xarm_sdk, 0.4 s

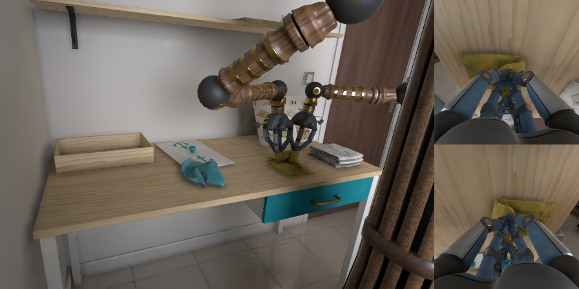R 555 -105 83, 1 17 -98, -70 70 12, 1, tips 0 -7 179, 11 0 178, -1 14 179, -8 3 181. L 551 12 86, 0 -17 -98, 71 69 -12, 1, tips 0 10 180, 10 1 179, -1 -10 179, -13 -3 181. Base. Camera -416 814 498, 85 -42 -32, -42 -90 7
right.set_servo_cartesian([555.3, -104.9, 82.8, 173.1, 7.3, -135.9])
right.set_gripper_position(5)
right.move_thumb(0.0, -7.3, 179.5)
right.move_index(10.9, -0.1, 178.4)
right.move_middle(-1.1, 13.6, 178.6)
right.move_ring(-7.9, 2.6, 181.2)
left.set_servo_cartesian([550.8, 12.2, 86.2, -173.1, 7.2, 135.2])
left.set_gripper_position(5)
left.move_thumb(0.0, 10.2, 180.2)
left.move_index(10.3, 0.6, 178.7)
left.move_middle(-0.5, -10.5, 179.0)
left.move_ring(-13.3, -3.3, 181.3)
base.move(0.0, 0.0, 0.0)

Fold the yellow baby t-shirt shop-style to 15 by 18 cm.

right.set_servo_cartesian([528.1, -103.4, 77.1, 173.0, 7.1, -135.9])
right.set_gripper_position(0)
right.move_thumb(0.0, 21.9, 159.3)
right.move_index(-26.7, -0.5, 149.7)
right.move_middle(0.2, -24.6, 150.0)
right.move_ring(34.4, 0.3, 146.3)
left.set_servo_cartesian([518.3, 13.6, 79.0, -173.0, 7.0, 135.1])
left.set_gripper_position(0)
left.move_thumb(0.0, -5.3, 171.5)
left.move_index(-7.8, 0.4, 167.7)
left.move_middle(-0.2, 8.6, 167.4)
left.move_ring(11.1, 0.4, 166.7)
